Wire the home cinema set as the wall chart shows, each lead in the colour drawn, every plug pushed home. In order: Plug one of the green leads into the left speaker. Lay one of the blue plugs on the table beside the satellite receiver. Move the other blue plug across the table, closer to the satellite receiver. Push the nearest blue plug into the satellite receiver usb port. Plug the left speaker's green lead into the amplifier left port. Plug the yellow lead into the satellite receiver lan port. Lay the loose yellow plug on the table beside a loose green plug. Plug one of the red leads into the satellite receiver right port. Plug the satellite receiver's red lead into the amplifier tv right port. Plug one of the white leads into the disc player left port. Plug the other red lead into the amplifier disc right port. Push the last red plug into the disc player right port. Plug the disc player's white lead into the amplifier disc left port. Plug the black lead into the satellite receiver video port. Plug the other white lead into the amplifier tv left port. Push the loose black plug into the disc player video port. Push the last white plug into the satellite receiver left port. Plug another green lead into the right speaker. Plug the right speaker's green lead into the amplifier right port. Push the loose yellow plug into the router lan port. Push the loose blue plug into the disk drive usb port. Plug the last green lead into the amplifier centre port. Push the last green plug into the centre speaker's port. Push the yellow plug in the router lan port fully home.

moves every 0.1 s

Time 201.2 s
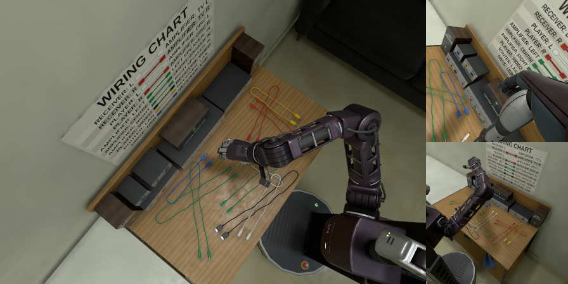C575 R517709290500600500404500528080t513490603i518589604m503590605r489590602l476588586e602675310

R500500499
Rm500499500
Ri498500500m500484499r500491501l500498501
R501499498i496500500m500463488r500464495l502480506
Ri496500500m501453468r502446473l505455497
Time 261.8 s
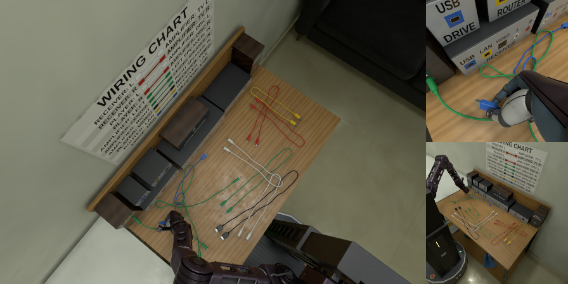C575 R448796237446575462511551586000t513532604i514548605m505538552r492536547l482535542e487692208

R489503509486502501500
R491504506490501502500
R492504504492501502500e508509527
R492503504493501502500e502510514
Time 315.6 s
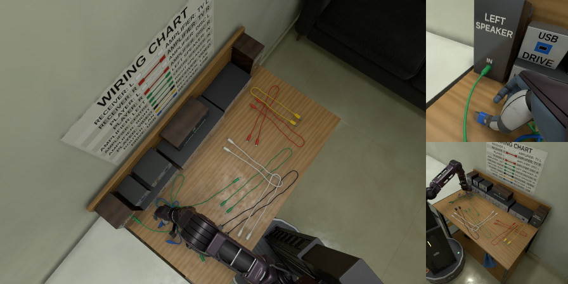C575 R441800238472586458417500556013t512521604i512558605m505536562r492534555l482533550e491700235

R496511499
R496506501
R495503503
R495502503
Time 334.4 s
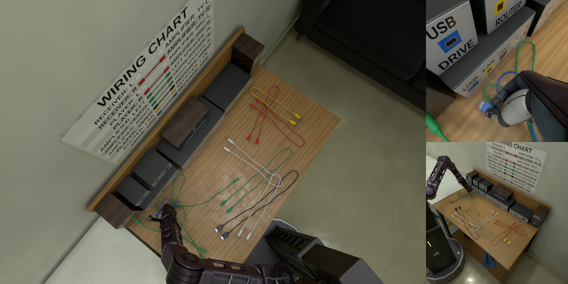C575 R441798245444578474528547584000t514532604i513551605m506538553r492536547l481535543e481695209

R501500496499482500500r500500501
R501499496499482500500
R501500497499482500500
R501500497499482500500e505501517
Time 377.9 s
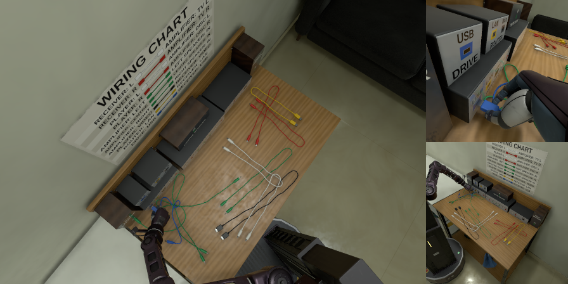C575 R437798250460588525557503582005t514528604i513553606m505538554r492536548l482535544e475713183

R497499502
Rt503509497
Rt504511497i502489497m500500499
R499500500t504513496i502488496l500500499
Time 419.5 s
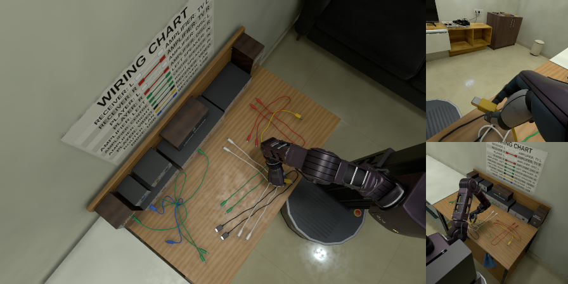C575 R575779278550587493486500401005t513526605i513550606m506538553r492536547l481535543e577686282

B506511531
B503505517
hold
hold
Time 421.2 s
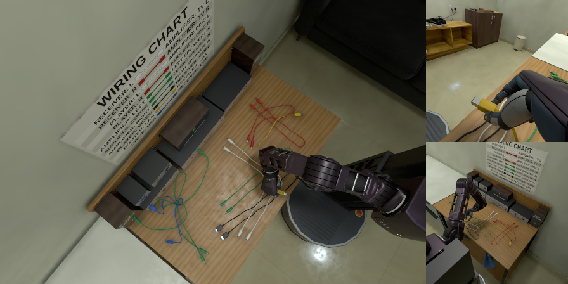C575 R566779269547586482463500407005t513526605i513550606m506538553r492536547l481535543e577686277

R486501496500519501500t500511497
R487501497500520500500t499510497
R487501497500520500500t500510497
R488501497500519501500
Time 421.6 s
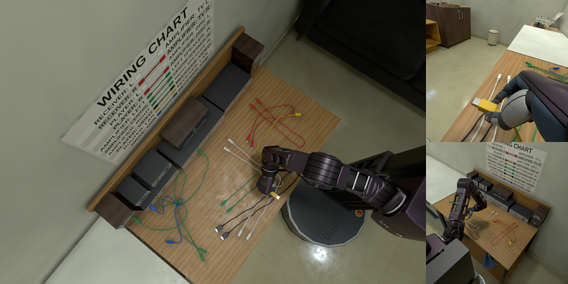C575 R560780267540586469438500422005t512526605i513550606m506538553r492536548l482535543e578686279

R488501497500519501500
R489500497500519500500
R489500497500519500500
R489501497501519500500
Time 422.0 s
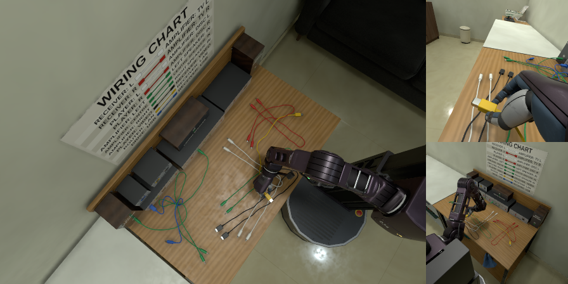C575 R555781266529586459418500443005t512526605i513550606m506538553r492536548l482535543e579684280

R489501496501519500500
R489501496500519501500
R490501496500519501500
R490500497500519500500
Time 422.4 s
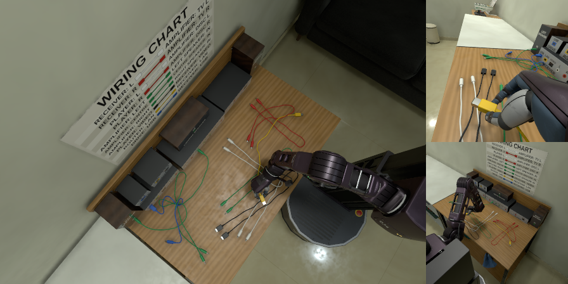C575 R549781264516587453405500468005t512526604i513550606m506538553r492536548l482535543e580683279

R490500497500520500500
R490501496500519501500
R490501496500519501500
R489501496500519500500
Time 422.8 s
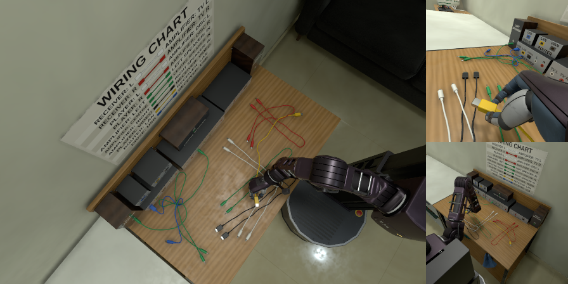C575 R544782263502586450400500497005t512526604i513550606m506538553r492536548l482535543e580682276

R489501496501519500500
R489501495501519500500
R489501495500520500500
R488500496500520501500
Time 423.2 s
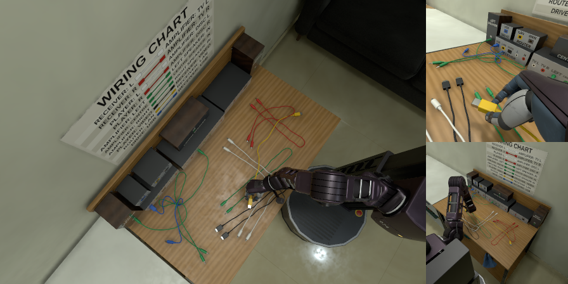C575 R538782261487587452403501526005t512526604i513550606m506538553r492536548l482535543e579682267

R488500496500519501500
R488501495500519500500t502510497
R487501494500519500500e501505471
R485501494501519500500e502506470
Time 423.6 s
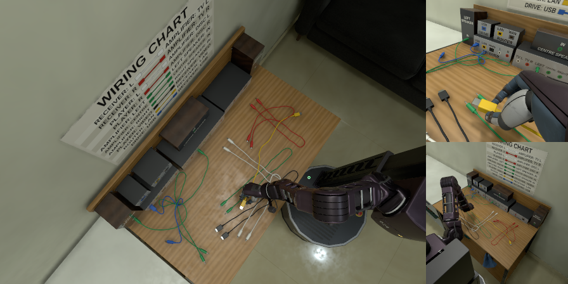C575 R532783260474587457415501552005t512527604i513550606m506538553r492536548l482535543e580684254

R484501495501519500500e504508468
R483501494500519501500e505510467
R484501494500517501500t502512496i502488496l500500499
R490500496500511500500t502514495i502487495
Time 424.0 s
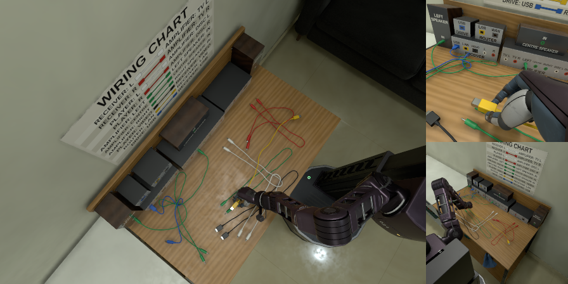C575 R524784257464587465431500572004t513527604i513550606m506538553r492536548l482535543e582687241

R497499498t502512496i502488496
R501499500t502509497i502491497
hold
hold
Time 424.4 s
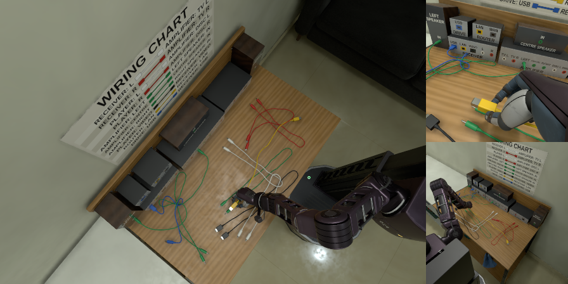C575 R524784257463587466432500574005t513527604i514551606m506538553r492536547l482535543e582688239

Rl500500501
R501494500
R501485500
R501483500
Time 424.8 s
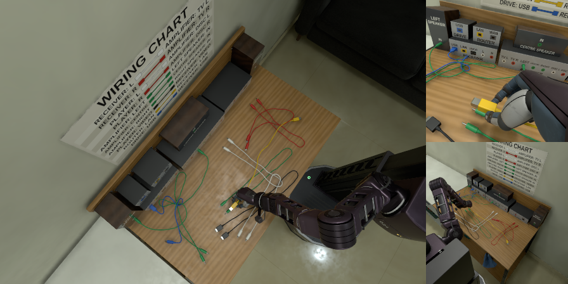C575 R524780257463587466432500573005t513527604i514551606m506538553r492536548l482535543e584686239

hold
R501497500
hold
hold
hold
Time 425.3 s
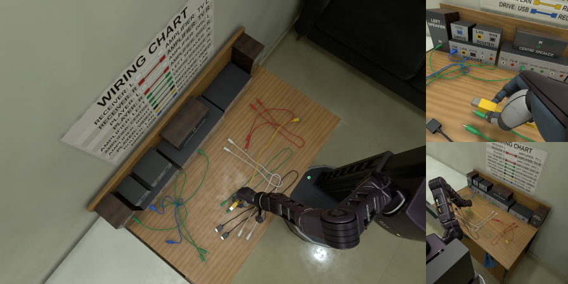C575 R524779257463587466432500573005t513527604i514551606m506538553r492536548l482535543e585684239

B505499498
B513498495
B523497492
B532496488
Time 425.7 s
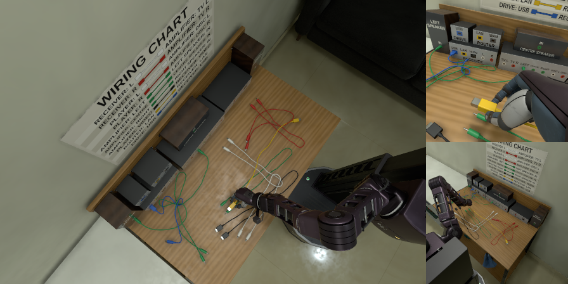C575 R520778256463586466433500574005t513527604i514551606m506538553r492536548l482535543e581684237

B541495485
B548494482
B554493480
B559492478
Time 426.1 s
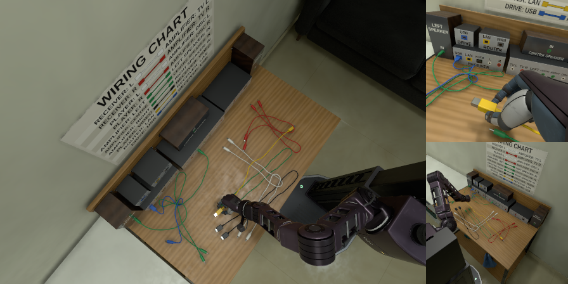C575 R506778250461587468437500578005t513527604i514551606m506538553r492536548l482535543e565684228

B563491477
B565491476
B567491475
B566491475
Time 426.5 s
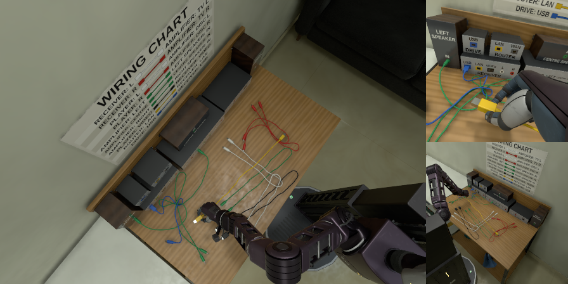C575 R485779243459587471443500582005t513527604i514551606m506538553r492536548l482535543e543684216

B564491476
B562491477
B558492479
B552493481
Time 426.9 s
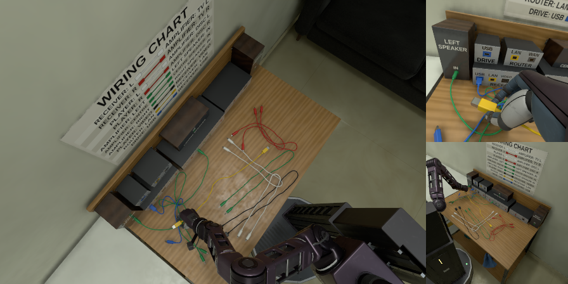C575 R464779238457587474449500586005t513527604i514551606m506538553r492536548l482535543e520684207

B545494483
B538495486
B529496489
B520497492
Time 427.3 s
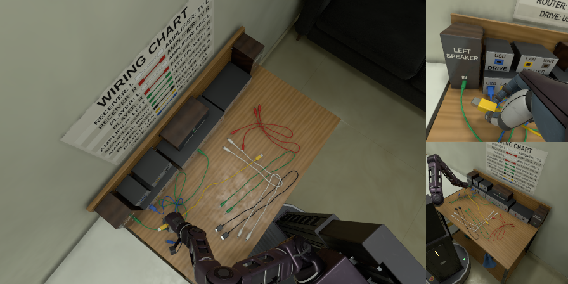C575 R451779235456587476453500588005t513527604i514551606m506538553r492536548l482535543e506684202

B510499496
hold
hold
hold
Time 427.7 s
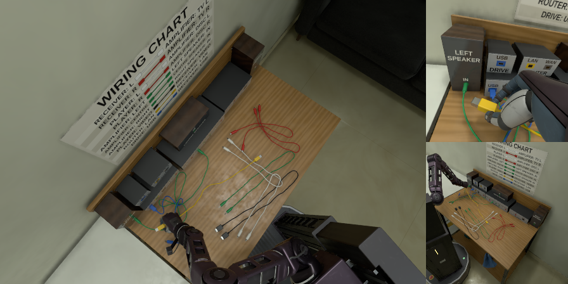C575 R450778235456587477454500589005t513527604i514551606m506538553r492536548l482535543e504684202

hold
hold
hold
hold
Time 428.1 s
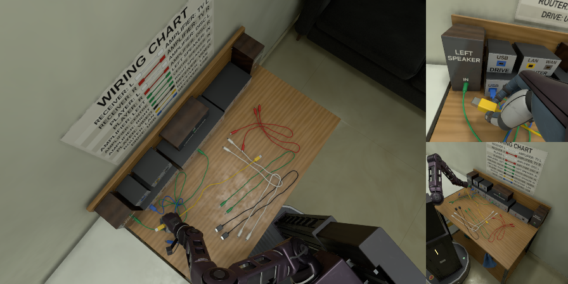C575 R450779235456587477454500589005t513527604i514551606m506538553r492536548l482535543e504684202

R503505504500507500500
R504510509500515500500
R503512509500519500500
R503511508500519500500
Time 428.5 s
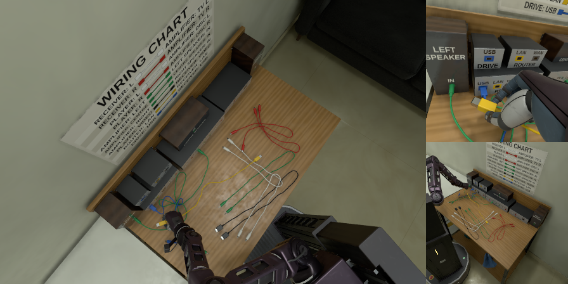C575 R451783239452587486474501596005t513527604i514551606m506538553r492536548l482535543e502690195

R503510508501519500500
R503510508501519500500
R503509507500519500500t502510497
R503509507500520500500t502509498
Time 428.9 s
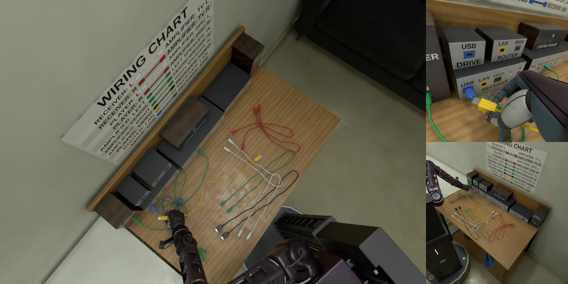C575 R451787243450587501502501600005t514527604i514551606m506538553r492536548l482535543e501701183

R503509507501519500500
R503509507501519500500t502511497i501489497
R503509507500519500500t502513496i501488496l500500499
R502509506500519500500t502515495i502486495
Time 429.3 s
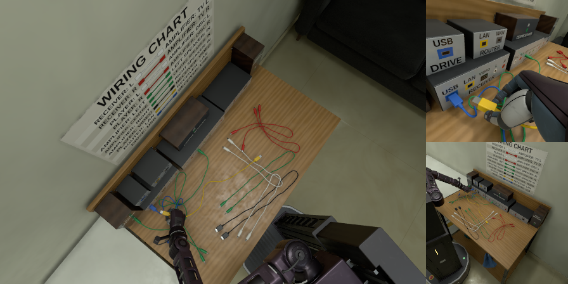C575 R452792246453587515530500595004t514527604i513551606m506538553r492536547l482535543e501716173

R501509507500519500500t501516494i502484494
R501510509501519500500t502518493i503482493
R499510511501519500500i503481493
R496510513500518500500
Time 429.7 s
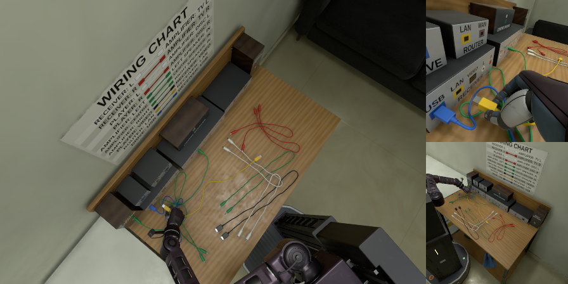C575 R452796251459587528556500583003t515528604i513551606m506538553r492536547l481535543e500731172

R490509514500512500500t501517494
R486507514
R491503509
R498499503500500501500t500515495i503483494
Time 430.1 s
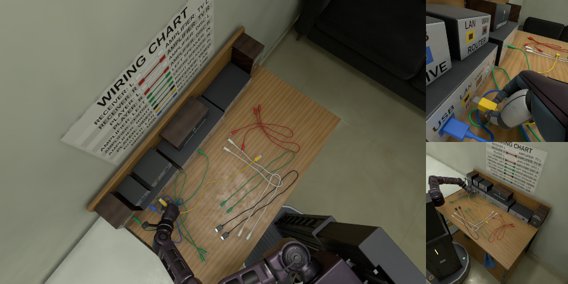C575 R447799256461587531562499578004t515528604i513551606m506538553r492536547l481535543e496737180

Rt499509497i502489496r499500499
Rt499508498i502490497
R501500500
Rl501500501
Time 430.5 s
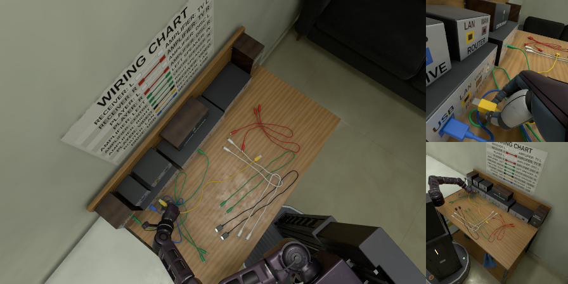C575 R447799256461586531562500578005t513527604i514551606m506538553r491536547l481535542e496737180

R500500501500499500500i501491497r500500501
R497499503501497499500
R495499504501496499500
R496500503
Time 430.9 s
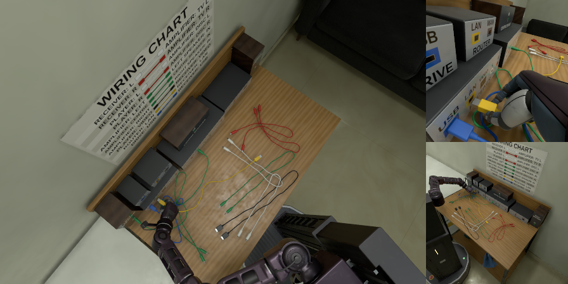C575 R445799257461587531559498581005t513527605i513551606m506538553r491536548l482535543e496738181

R497500502500500500500
R498499502500502500500
R497499502500503500500
R496499502500504500500t502510497i501490497
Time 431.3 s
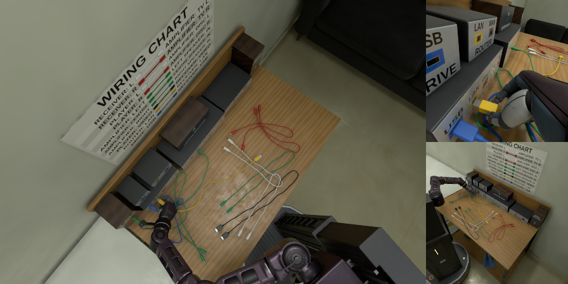C575 R444799258462587532562498579005t511527604i513551606m506538553r491536548l482535543e495739183

Rt504512496i502488496r500500499
R498500502t505514495i502486495
Rt505515495i503485495
Rt505517494i503483494l500500499
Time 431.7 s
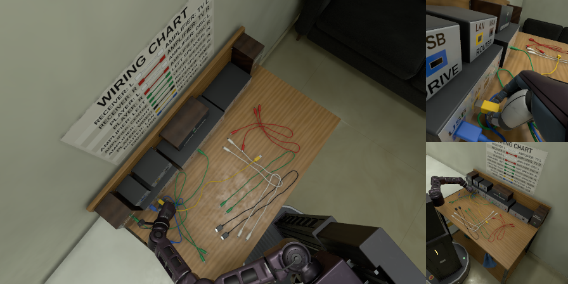C575 R444799258463587532563498578004t511527604i513551606m506538553r491536547l482535543e495739184

Rt505518494i503481493
Rt505518493
R501499501t505516494i503483493
R504499499500498501500t505514495i503485494
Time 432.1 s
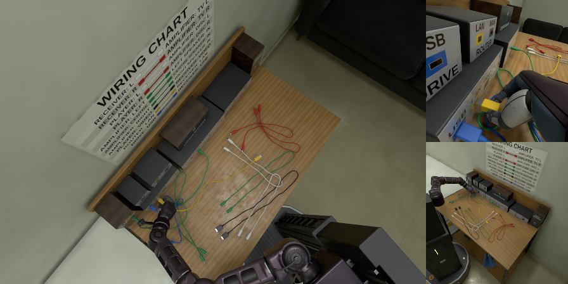C575 R444799258462587532563498578001t513529603i513549606m506538553r491536547l482535542e495739184

R506499497500497501500i502487495
R507499496500497500500t502509497i501492497
R506499496500497500500t500504499i501495499
R504499497t499504499m500500501r500499501l500500501
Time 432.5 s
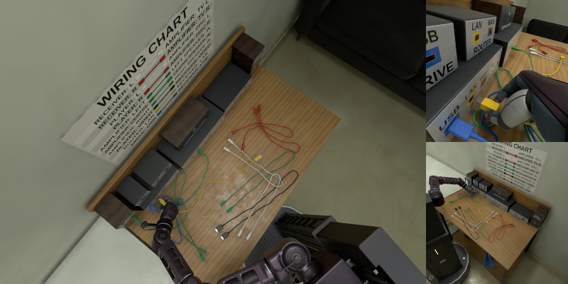C575 R446799257460587530559499581003t515528604i513550606m506538553r491536547l482535542e496738181

Rm500500502r500499502l500500502
hold
hold
hold
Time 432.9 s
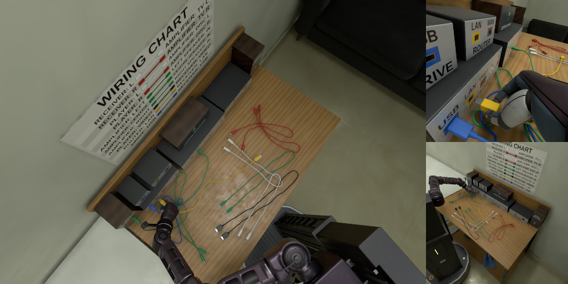C575 R446799257460587530559499581003t513528604i514549606m506538555r491535549l481535544e496737181

hold
R502499501
Rm500499501r500500501l501499501
hold
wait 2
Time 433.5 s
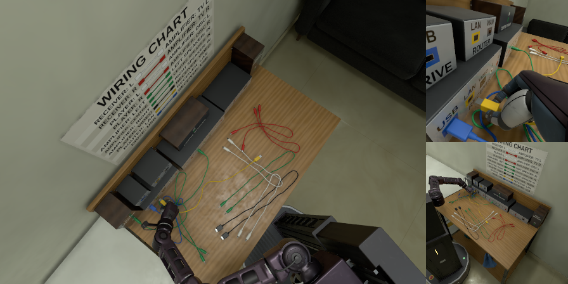C575 R446799257461587530559499581002t513528604i514549606m506537556r491535550l482534545e496737181

R500500501502498503500
R498501502504497505500
R498500502
R498499501
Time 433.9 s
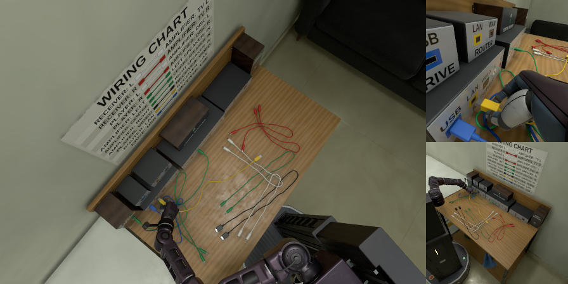C575 R445799258456584532557498582002t513528604i514549606m506537556r491535550l482534545e497739180

R497499502501501501500
R497499502501502501500
R497500502500503500500
R497499502500504500500
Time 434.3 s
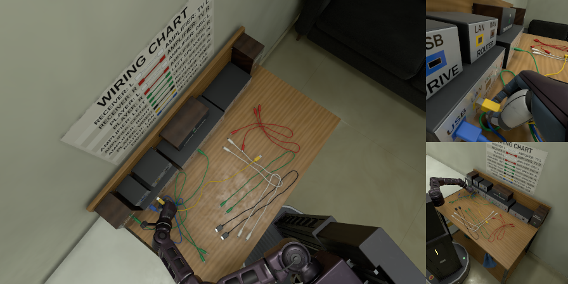C575 R443799258457583534560498580003t512528604i513549606m506537556r491535550l482534545e496741181

hold
Rt503507498i501492497r500500499
R500500501t503508498i501491497m500501499l500501499
Rt503510497i501490496m500501498r500501498
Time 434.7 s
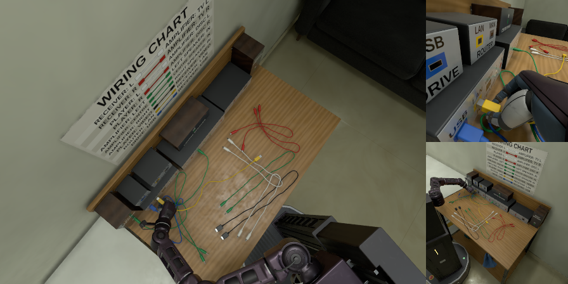C575 R443799259457583535561498579004t512527604i513550606m506537555r491535549l482534545e496741182

Rt503513496i502487495l500501499
R498499500t504519493i503481492l500500499
R497499501i504480492m500500499r500500499l500500499
hold
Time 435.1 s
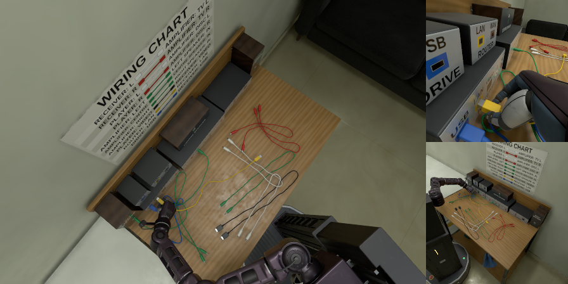C575 R443799259458583535561498579004t512528604i513550606m506538554r491536548l481535543e496742183

Rt505519493r500500499
hold
hold
hold
R498499501
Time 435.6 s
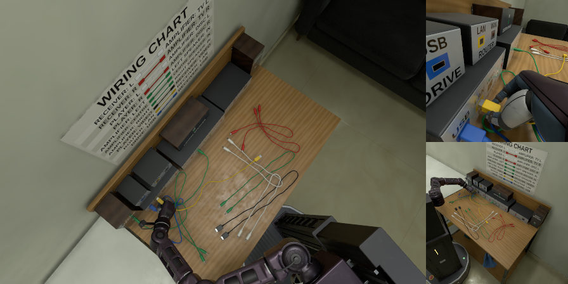C575 R442799259457583535561498579004t512528604i513550606m506538553r491536547l481535543e495742183

R497499501t505523491i505476489
Rt505524490i505475488
R498500501i505474488
hold
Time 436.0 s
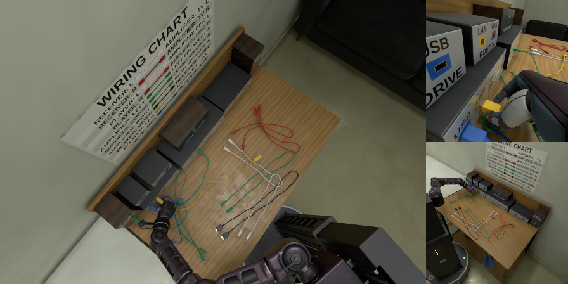C575 R442799259458583535561498579003t512528604i513550606m506538553r491536547l481535543e495742183

R499500501
hold
hold
R497500501t506527487i506471485
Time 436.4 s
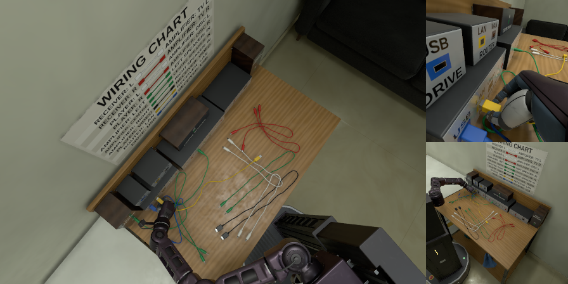C575 R442799259458583535561498579003t512528604i513550606m506538553r491536547l481535543e495742183

R495500502t507529485i507469483
Rt507530485
Ri507468482
hold
hold
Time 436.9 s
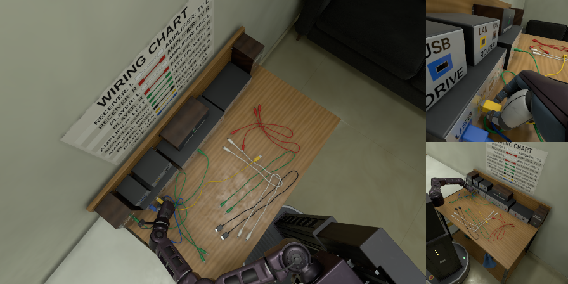C575 R442799259458584535561498579003t512529604i513551606m506538553r491536547l481535543e495742184

R495500502
R494500503
R494500502
hold
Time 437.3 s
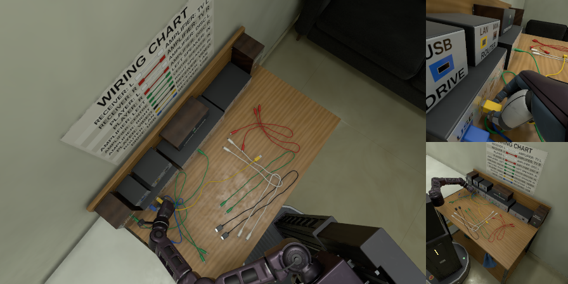C575 R441799260458584535561497579003t511529603i513551606m506538553r491536547l481535543e495742185

R495500502
hold
hold
hold
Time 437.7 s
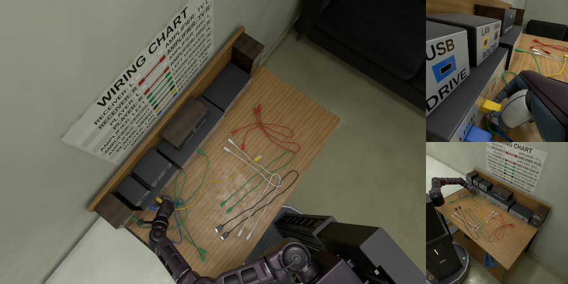C575 R441799260458584535561498579003t512529604i513551606m506538553r491536547l481535543e495742185

R496500501
R494501501
hold
hold
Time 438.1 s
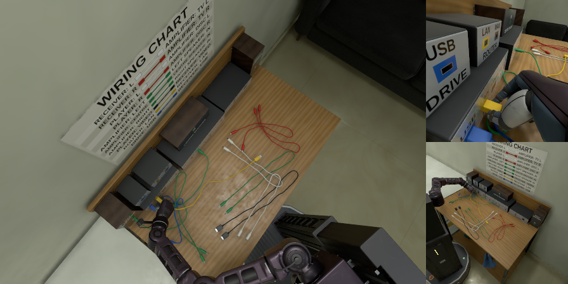C575 R441799260458584535561497579002t511529603i513551606m506538553r491536547l481535543e494742186

R498500501499499501500t507522490i505475488
R501499501499499500500t502508498i501491498
R502499501498499499500t500499500i500501500
R503498501t500497500i500503500
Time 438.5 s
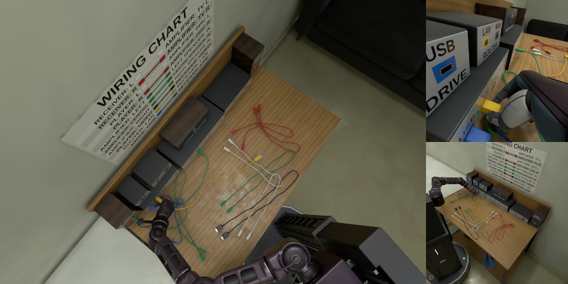C575 R441799260458585533561499580005t511527604i513552606m506538553r491536547l481535543e494741185

R504496500498500499500t500496499i500505499
R505493498t501492500i500509499m500500502r500500501l500500501
R507488495499500499500t501492500i499506499m500499506r500498505l501499504
R509483493498500499500t502495501i500503500m500498506r500499504l500499503
